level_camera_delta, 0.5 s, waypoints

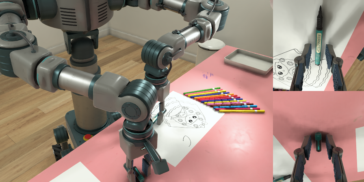R 3 497 392, 1 100 0, -87 1 -49, 30. L 54 496 603, 0 100 1, -85 0 52, 30. Base. Camera 1256, 0 55 84, 100 1 0

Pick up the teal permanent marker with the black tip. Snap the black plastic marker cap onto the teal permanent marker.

R499501500500500500470 L500501501500500499470 B500500500
